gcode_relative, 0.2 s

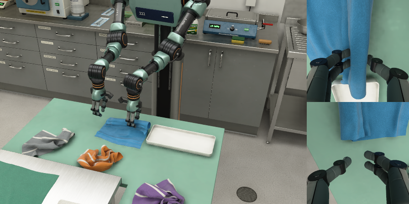R 599 -96 914, 0 -1 -100, 100 -2 0, 24, tips 0 -21 145, 12 20 146, -12 20 146. L 592 97 898, 0 0 -100, -100 3 0, 24, tips 0 23 146, 12 -19 147, -12 -18 147. Base. Camera 1762 703 1884, -77 -33 -55, -40 92 1

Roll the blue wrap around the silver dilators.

T1 G91 G1 X0.0 Y0.0 Z0.0 A0.0 B0.0 C0.0 S24.6
T2 G91 G1 X-2.6 Y0.4 Z-6.8 A0.0 B0.0 C0.0 S9.5
